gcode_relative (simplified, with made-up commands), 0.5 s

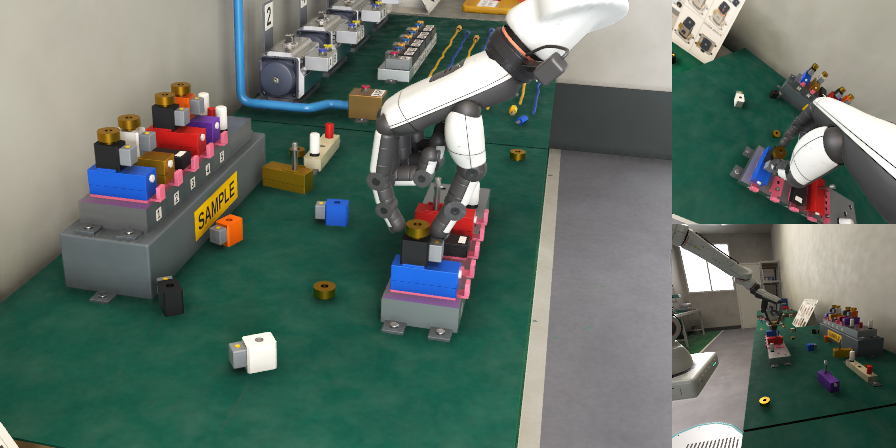R 499 274 119, 2 1 -100, 100 2 2, 14, tips 22 43 176, 22 92 178, 9 63 98, -14 59 88, -31 58 80. Base. Camera 350 1157 517, 24 -88 -41, -96 -27 2

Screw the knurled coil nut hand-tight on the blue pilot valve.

G91 G1 X0.0 Y0.0 Z0.0 A0.0 B0.0 C0.0 S0.0
M100 (thumb) -13.8 13.6 -0.4
M100 (index) 14.2 -13.6 -1.1
